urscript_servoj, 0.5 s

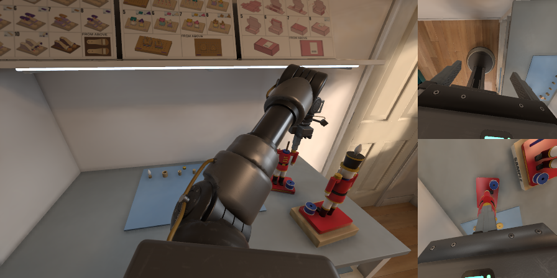R joints 47 137 -132 56 -29 62 27, -292 -774 251, 0 -1 -100, -11 99 -1, 0. L joints 160 -12 -138 77 -27 79 -163, 457 -22 504, 0 0 -100, 0 -100 0, 110. Torso joints 712. Base. Head -85 28. Camera 58 -90 637, 8 -88 -47, -100 -9 0
servoj([0.8207, 2.3941, -2.3060, 0.9689, -0.5066, 1.0805, 0.4733]) # right
rq_move(255) # right
servoj([2.7986, -0.2096, -2.4005, 1.3454, -0.4658, 1.3860, -2.8382]) # left
rq_move(0) # left
set_torso([0.712])
set_base([0.000, 0.000, 0.0000])
set_head([-1.4835, 0.4850])

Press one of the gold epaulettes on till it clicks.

servoj([0.8485, 2.3759, -2.3237, 0.9550, -0.5057, 1.0727, 0.4742]) # right
servoj([2.7989, -0.2175, -2.3993, 1.3357, -0.4663, 1.3930, -2.8356]) # left
set_base([0.000, 0.000, -0.0001])
